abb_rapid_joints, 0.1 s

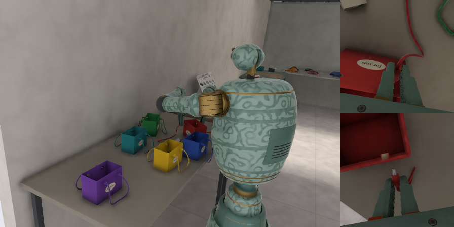R joints 78 30 -74 89 -137 104 120, 534 -123 99, 3 16 -99, 99 -13 0, 11. L joints 83 14 -80 71 -133 102 106, 556 39 99, -2 -14 -99, 99 -13 0, 11. Torso joints 305. Base. Camera -738 973 688, 80 -52 -31, -53 -85 6
T_ROB_R: MoveAbsJ [77.6,30.5,-74.1,88.5,-136.6,103.8,119.9], vmax, fine, tool0;
T_ROB_R: g_MoveTo 10.6;
T_ROB_L: MoveAbsJ [83.0,14.1,-79.7,71.0,-132.7,102.3,105.6], vmax, fine, tool0;
T_ROB_L: g_MoveTo 10.6;
Set_torso [304.6];
Set_base [0.0,0.0,0.0];

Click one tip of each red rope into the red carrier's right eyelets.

T_ROB_R: MoveAbsJ [77.3,30.0,-74.2,89.6,-136.9,104.1,121.2], vmax, fine, tool0;
T_ROB_R: g_MoveTo 0.0;
T_ROB_L: MoveAbsJ [81.8,14.4,-78.5,73.2,-134.4,103.8,106.6], vmax, fine, tool0;
T_ROB_L: g_MoveTo 0.4;
